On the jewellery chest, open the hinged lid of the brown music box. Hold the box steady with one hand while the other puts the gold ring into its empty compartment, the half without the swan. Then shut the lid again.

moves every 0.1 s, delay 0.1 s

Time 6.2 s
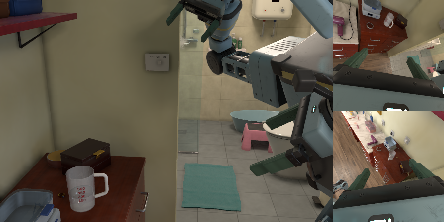C519 R514524495443561445418468548110e553557564 L544562384442562552541468585110e601577302

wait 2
R497501498499501498500
R492502495499504496500
R487504492498506494500
R482506489497509491500
R477509486497511489500
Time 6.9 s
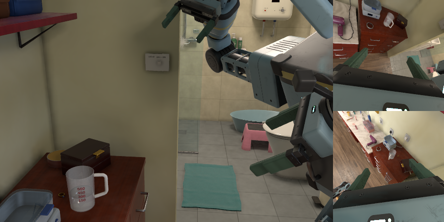C519 R508526492445565448420477556110e552554564 L544562384442562552541468585110e601577302

R472513483497514488500
R469517482496516487500
R466522481496519486500
R464528481497522486500
R463534482498524486500
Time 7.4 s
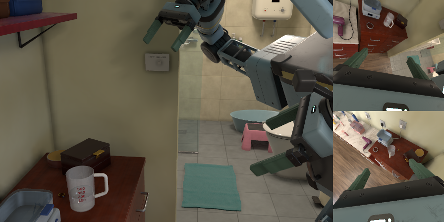C519 R491536482448576461439499580110e546542559 L544562384441562552541468585110e601577302

R463538485499525488500e486475486
R462543488499527490500e486473483
R464546492500528492500e485474481
R466550496501527493500e483478479
R469551500502526496500e482482478
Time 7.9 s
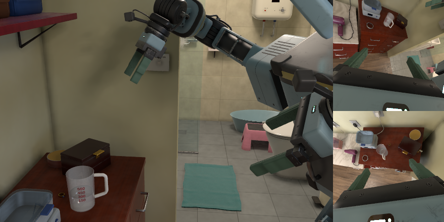C519 R472560476450586486485507599110e537529550 L544562384441562552541468585110e601577302

R472551505503526498500e483483477
R475548509503524501500e484483476
R478544513504522502500e485486477
R481540515504519504500e486488477
R484537516504517504500e487491478
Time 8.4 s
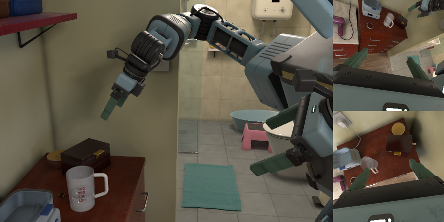C519 R459585481449585513527501596110e529521537 L544562384442562552541468585110e601577302

R487530516503514505500e489492480
R489525515503511505500e491494483
R491520513502509505500e492495485
R493516512502507504500e494497488
R495510509502505503500e496497491
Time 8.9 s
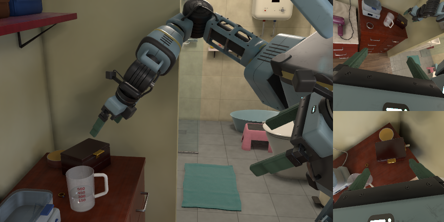C519 R453598489446580527546500589110e524518528 L544562384441562552541468585110e601577302

R497506505501503501500e497499494
R499502502e499499497
hold
hold
hold
R500501500500500500460
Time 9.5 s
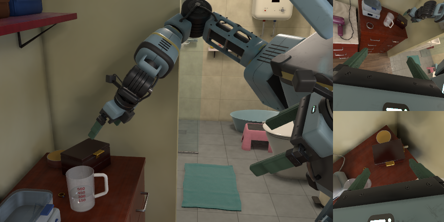C519 R452600490446579530548500588110e523517526 L544562384442562552542468585110e601577302

R498507501499500498460
R496515502497500495460
R495524504495500491462
R494531504493500488500
R493534504492500486500
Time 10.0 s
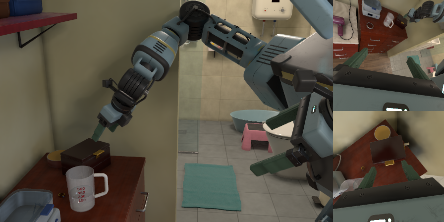C519 R450608491454585525548500587057e520523526 L544562384442562552541468585110e601577302

R493533504492500486500
R494529504492500487500
R496526503493500488500
R498522502493500489500
R498520501494500490500
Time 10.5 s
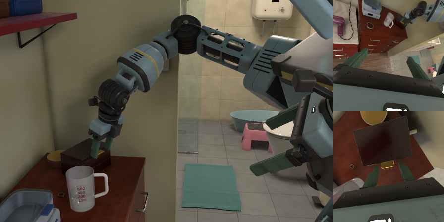C519 R447624493477596513549500587055e515534524 L544562384441562552541468585110e601577302

R498515501496500494500
R498510501499500497500
R498504501
R499501501500500500500
hold
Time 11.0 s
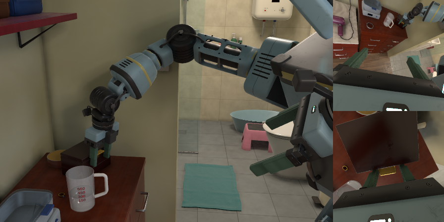C519 R446629493485598509549500587055e513538523 L544562384441562552541468585110e601577302

R500501501500500500460
R500500500500500500460
R499500500500500500460
R500500500500500501462
R500499500
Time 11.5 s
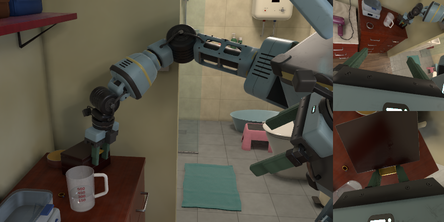C519 R446629493485598509549500587037e513538523 L544562384442562552542468585110e601577302

R500495500
R500490500
R499484500
R498480499
R499480499
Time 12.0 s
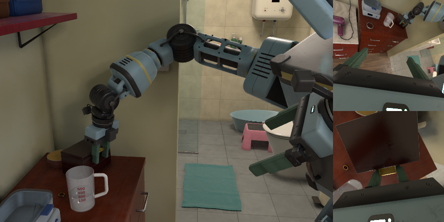C519 R446626494486599508549500587037e514536524 L543562385442563552541468585110e601577302

R500486499
R499491500
hold
hold
R500497500502500502500
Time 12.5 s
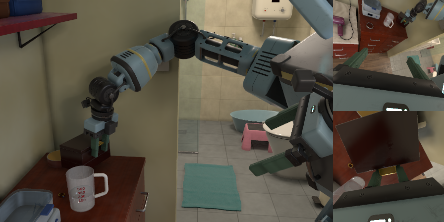C519 R446622493486599508549500587037e515534524 L543562384442562552541468585110e601577302

hold
hold
hold
hold
R507495496502498501500
R516494491504496500500e503494503 L500501500
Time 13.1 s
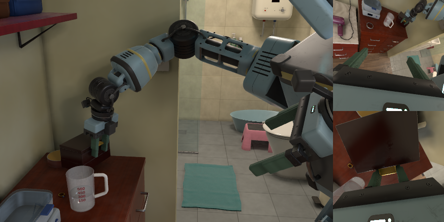C519 R446622493485599509548499588037e515534524 L543562384442562552541468585110e601577302

R529491486506494498500e503491502 L496504503501501502500
R539490484507491496500e506485502 L491509507502503504500
R547489484507490494500 L483517512503506508500
R551488485507489494500 L476523517504508511500
R552488485506488494500 L472527520504509512500
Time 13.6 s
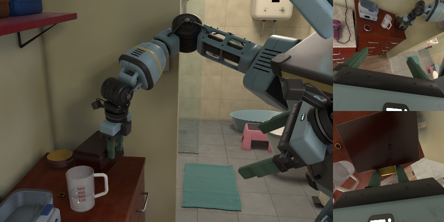C519 R466618486492598517535486593037e518527526 L538568388440556558549469581110e601587305

R552489484504487495500 L470528522505510513500
R550490481503485496500 L469529522505510513500
R544491479501484498500 L471528521505510513500
R530493482500488500500 L478521515504507510500
R516495488499492501500 L486513510502504506500e500506505
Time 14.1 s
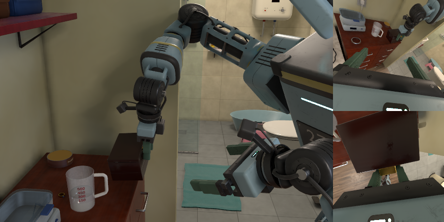C519 R491614477495598520508480598037e522521526 L522583400442537573570476568110e602602315

R509496491499494502500e500502503 L490508508502503505500e498486491
R508496491498495502500e500502503 L491508509502504505500e495467480
R508497491498495502500e501499500 L491509507501504504500e491452475
R507495490499495502500e501496498 L491508505501503504500e488443478
R506496491499495502500e500497497 L491508506502502504500e485440484
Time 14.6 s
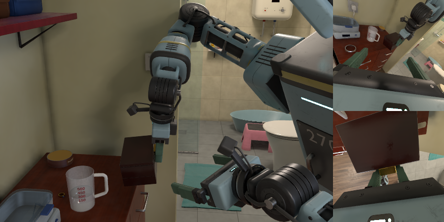C519 R496614472493598517498483599037e521521527 L517588405445530578576481562110e598584306

R504496491498496503500e500497498 L492506505502502504500e483440492
R502497492498496503500e500498499 L493507506501503503500e480441500
R502496492498496503500e500498498 L493507506501502503500e476438507
R503496493498496503500e500499497 L492508503501502503500e478448512
R503496492498496503500e500497498 L493506501500502503500e483468512
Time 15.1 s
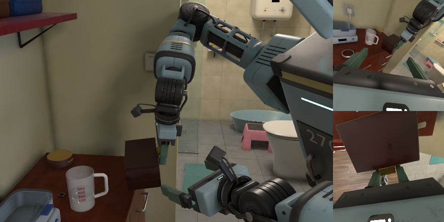C519 R498613468490599513490486599037e521520526 L512592408446524581580484558110e588553307

R503497492498496502500e500498498 L494508503500502503500e488489510
R502496492498496503500e500498498 L494506505501502503500e489499508
R502496487497494504500e499498496 L489511509502504505500e484507512
R502494476495490505500e497497492 L480520515503507509500e476520521
R501492467493486505500e496496488 L475525519504509511500e474531527
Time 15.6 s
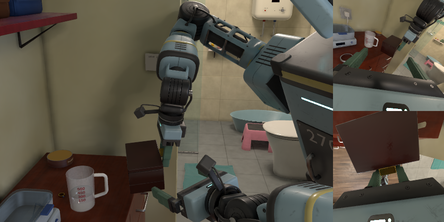C519 R500613462486599507481491598037e520520524 L507597411449518584584489553110e579553315

R500492463492485505500e495496487 L476525518504509511500e477534528
R499493469493487505500e496497488 L483518513503507508500
R499493478495491505500 L490512509502504505500
R500494488497496503500 L494506505501502503500
hold
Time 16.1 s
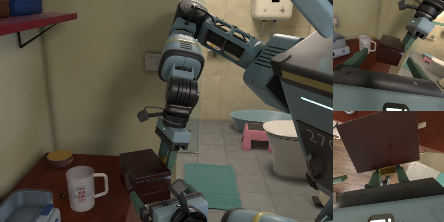C519 R500611447481598492460499592037e518518518 L497607418459506591591499541110e570564326

R500497499499500502500
R500497500
hold
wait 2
R499496500
hold
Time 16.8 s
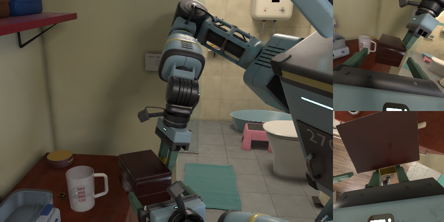C519 R500610446481598492459500591037e518518518 L497607418459506591591500541110e570564326

hold
hold
L499505507500500501500
L497510513
L496514519500500501500
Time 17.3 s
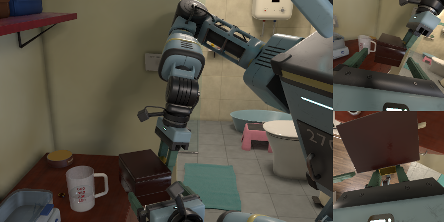C519 R500610446481598492459500591037e518518518 L496609421460505591591501540110e569567328

L495515520500500502500
L494514523500500502500
L492511524
L490507526e490508525
L489503527e490505526
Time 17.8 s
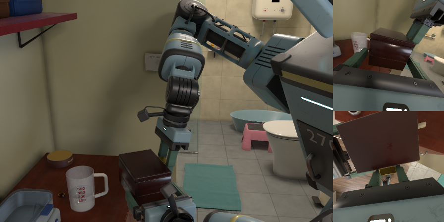C519 R500610446481598492459500591037e518518518 L492616433460504591591502540110e565574340

L490501527e491504525
L490501524e492504524
L492500519e494503520
L495500513e497502514
L498500506e499501507
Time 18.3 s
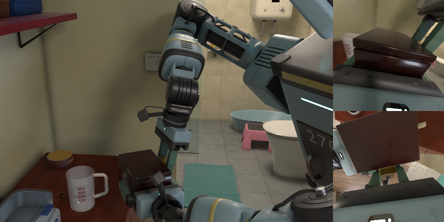C519 R500610446481598492459500591037e518518518 L487616445460505591591503540110e561576351

L500500502e500501502
Le500501500
L500499500500500501460
L500499500500500501460
L500500500500500500460
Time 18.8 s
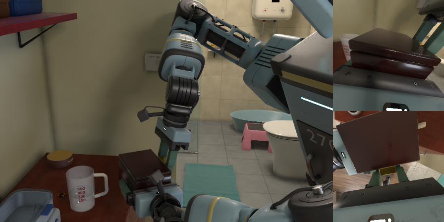C519 R500610446481598492459500591037e518518518 L487616445459504591591503540094e561577352

L501500501500500500460
R499500499499500500511 L501500501500500500490
L501500501500500500490
L502498502500500500490
R500499501500500501500 L502495502
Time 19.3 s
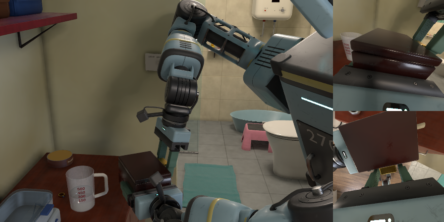C519 R500610446482598491459500591048e518519518 L486618445459505591591502541095e561577352

R500500501500500502500
R500498500498500505500
R500496500497501508500
R501493501495501511500
R501491501494500513500
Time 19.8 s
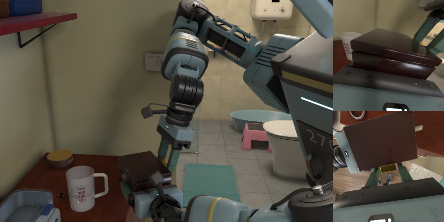C519 R500608446471595487459500591048e520518520 L487617445459506591591502541095e561577352

R502490501494500514500
R502490501495501514500
R502492501496501511500 L500496501501500501500
R502495500497500507500 L500497500
hold
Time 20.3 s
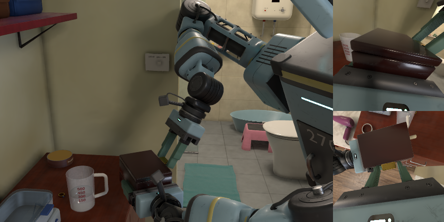C519 R501604446452585479459499591048e522518525 L487617445459505591591503541095e561577352

hold
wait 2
R501500501
R502500501
hold
hold
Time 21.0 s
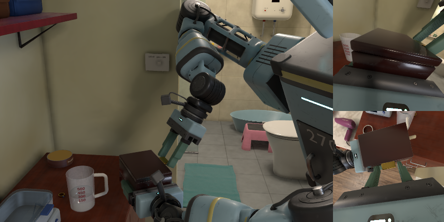C519 R501604446452585479459499591048e522519525 L487617445459505591591503541095e561577352

hold
R500502500
R500503500500500500460
R500502500500500500460
R501500500500500500460
R501500500500500500490
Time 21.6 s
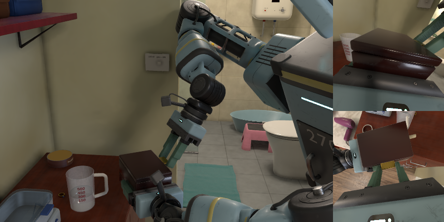C519 R501605447452585479460499591037e521519525 L487617445459505591591503541095e561577352

R501499500500500499490
R500497500501500496490
R500493500503500493500
R500488500505500490500
R499483499505500489506
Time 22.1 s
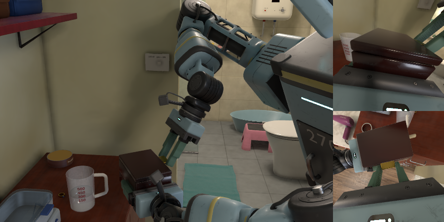C519 R501603447458589482460499591037e523515524 L487617445459505591591502541095e561577352

R494476497503500492500
R489469495502500495500
R483466492501501497500
R478468491
R473472489500501500500
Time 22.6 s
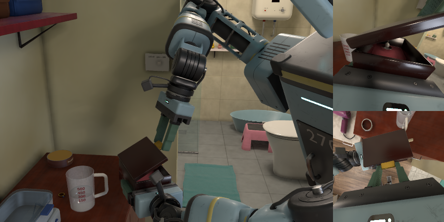C519 R496589444471595487459500591038e526509523 L487616445460504591591502540095e561577352

R469477488
R466483487501501500500
R465488486502501500500e486507480
R466494487e483513481
R469500489501502501500e485511481
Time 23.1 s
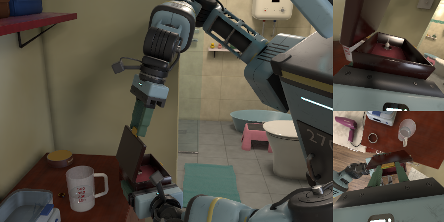C519 R480578436474596488459501591038e521511514 L487617445459504591591502541095e561577352

R477501492501501500500e490508486
R487502495501501500513e493507491
R494502499e496505496
R498500500
R500500500501500501500
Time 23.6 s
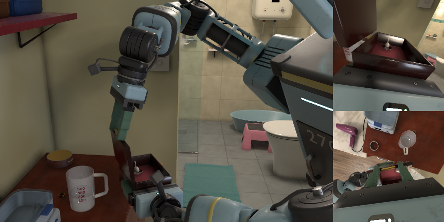C519 R471579433474596488460500591051e518514510 L487617445459505591591503541095e561577351

hold
hold
hold
R501492501
R499484501
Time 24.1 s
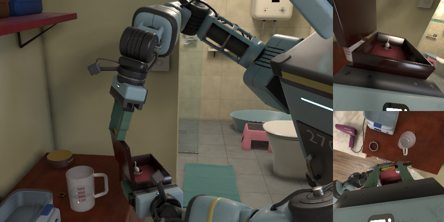C519 R471579433474596489459499591051e518513509 L487617445459505591591503541095e561577351

R489479505499497502500
R477480511497493503500
R467490518496490503500
R461504523496489504500
R461516525496488505500e494525519
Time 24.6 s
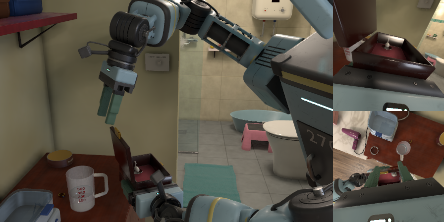C519 R460571439472594482450501586051e518517515 L487617445459505591591503541095e561577351

R463523525495488505484e494529520
R468527524495489504500e495528517
R470530524496489504500e495527513
R471532523497489504500
R472534523496489504500
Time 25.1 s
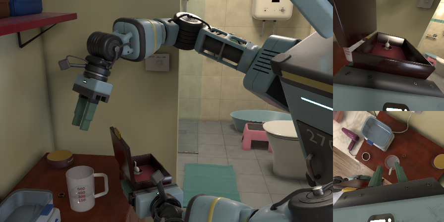C519 R441584452470590468432503574035e515531522 L487617445459505591591503541095e561577352

R474534522496490505500
R475536522496489505500
R477537519496488504500
R479541516496487504500
R485543510495487505500
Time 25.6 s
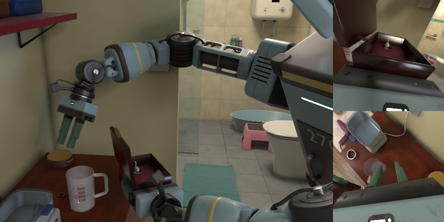C519 R427604463471585456419503558035e511547522 L487617445459505591591503541095e561577352

R490545506495486505500e493530487
R497540500496488504500e494522486
R503534495497490503500e496516488
R505522494497493502500e498511493
R504513497498496502500e499505497
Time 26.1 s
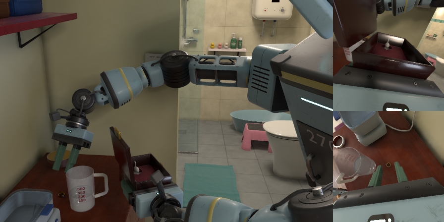C519 R425626464477579444408501540035e508558516 L487617445459505591591503541095e561577352

R502506498e500502499
R501501499
hold
hold
hold
hold
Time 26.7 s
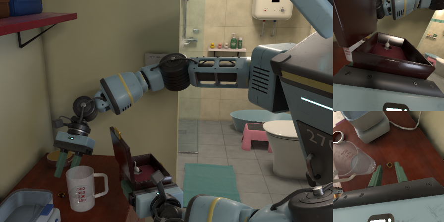C519 R425628463477578443407500538035e508559515 L487617445459505591591503541095e561577352

hold
R500499500
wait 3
R499507497
R498515494501499500500
R497522491e495513480
R497523492e493510476
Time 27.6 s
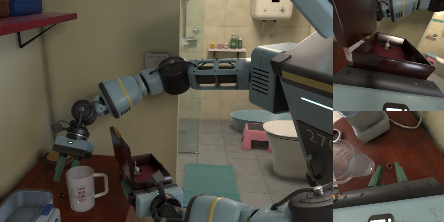C519 R424633461477579443407500537035e507563510 L487617445459505591591503541095e561577352

R497518494e494507478
R498511497e496504485
R499505498e498502491
hold
hold
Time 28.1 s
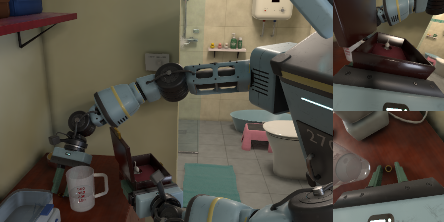C519 R423639459477579443407500537035e506565503 L487617445459505591591503541095e561577352

R501500501500500500477
hold
hold
hold
R500498500
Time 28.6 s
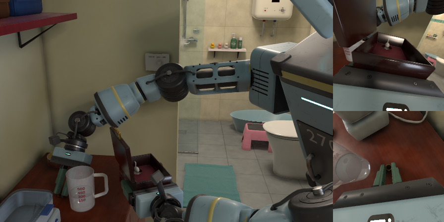C519 R423639459477579443407500537017e506565503 L487617445459505591591503541095e561577352

R501494501500500500494
R502488503
R503481506
R504478507
R504482506
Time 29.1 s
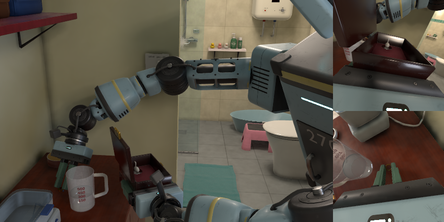C519 R424632461477579443407500537017e506558508 L487617445459505591591503541095e561577352

R502489504
R501494501
hold
hold
hold
R503493503500502500500
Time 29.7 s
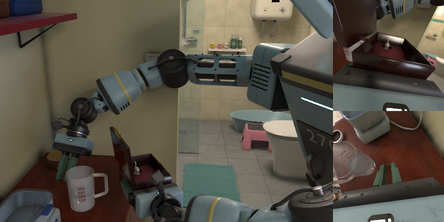C519 R425629462477579443407500537017e507555510 L487617445459505591591503541095e561577352

R506485506501504500500
R512474510503508501500
R518467512505511501500
R526465513505513501500e522448527
R533467511506515501500e526446522
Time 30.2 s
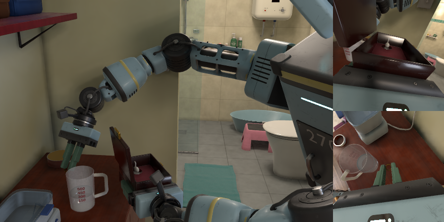C519 R430617467469581451413496549017e514535522 L487617445459505591591503541095e561577352

R539471506506514501500
R543472502505513500500
R546476497505512499500
R546478493504511498500
R539484491503509497500e522461476
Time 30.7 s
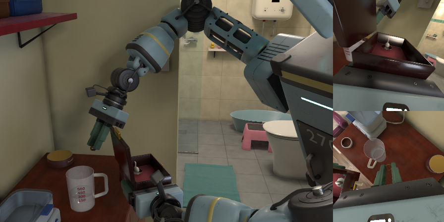C519 R452602469457584467427490568017e528503516 L487617445459505591591503541095e561577352

R531488489501507497500e516480493
R526491487501505497500e511490503
R527491482500504497500e510492504
R533492474499505497500e508494502
R536493467499506496500e504496499
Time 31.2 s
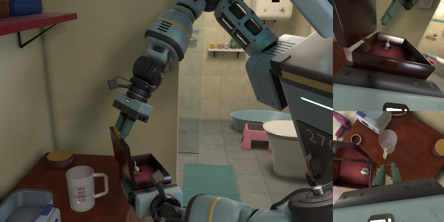C519 R469597462459587472435493575017e535496515 L487617445459505591591503541095e561577352

R535495462499507496500e497500496
R532501460499507496500e489507493
R528505458499506497500e482513489
R523512461499506497500e477518486
R515521470499505498500e473524485
